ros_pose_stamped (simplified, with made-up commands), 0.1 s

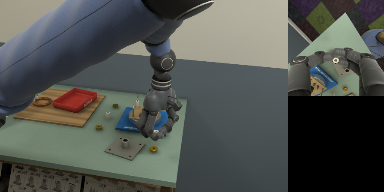R 191 -713 89, 1 0 -100, -45 89 0, 2, tips 0 -16 159, 15 2 157, -15 14 161. Base. Camera -600 -508 620, 89 -17 -43, -17 -98 4
pose: {position: {x: 0.1906, y: -0.7127, z: 0.0891}, orientation: {x: -0.231, y: 0.973, z: -0.001, w: 0.003}}
gripper: {position: 0.0016}
thumb: {thumb_x: 0.0000, thumb_y: -0.0162, thumb_z: 0.1585}
index: {index_x: 0.0152, index_y: 0.0015, index_z: 0.1568}
middle: {middle_x: -0.0152, middle_y: 0.0143, middle_z: 0.1607}
base: {forward: 0.0000, left: 0.0000, turn_left: 0.000}

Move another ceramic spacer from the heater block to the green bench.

pose: {position: {x: 0.1633, y: -0.7084, z: 0.0513}, orientation: {x: -0.214, y: 0.977, z: 0.000, w: 0.003}}
gripper: {position: 0.0000}
thumb: {thumb_x: 0.0000, thumb_y: -0.0098, thumb_z: 0.1546}
index: {index_x: 0.0152, index_y: 0.0019, index_z: 0.1564}
middle: {middle_x: -0.0152, middle_y: 0.0059, middle_z: 0.1564}
base: {forward: -0.0001, left: 0.0000, turn_left: 0.000}
